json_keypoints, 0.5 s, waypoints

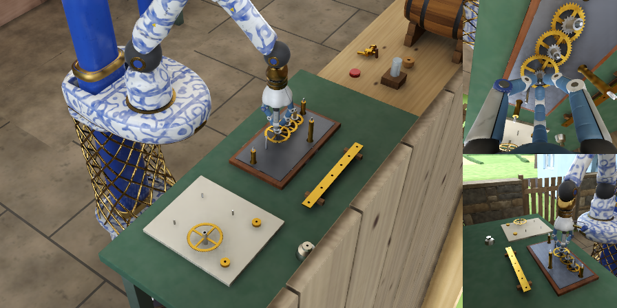R 445 148 901, 3 0 -100, 100 -1 3, 13, tips 0 -14 147, 13 7 146, -13 8 146. Base. Camera 1177 -971 2094, -45 55 -70, 79 61 -4
{"arm": {"points": [441.7, 147.9, 1021.0, 428.2, 148.4, 900.6, 461.6, 148.0, 901.5], "thumb": [0.0, -14.0, 146.5], "index": [12.8, 7.3, 146.4], "middle": [-13.3, 7.7, 146.4]}, "base": [0.0, 0.0, 0.000]}

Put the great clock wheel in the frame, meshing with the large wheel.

{"arm": {"points": [439.0, 80.8, 1064.6, 438.9, 85.9, 942.2, 487.2, 85.2, 952.0], "thumb": [0.0, -22.5, 146.5], "index": [19.3, 11.1, 146.4], "middle": [-19.8, 11.5, 146.4]}, "base": [0.1, -0.1, 0.000]}
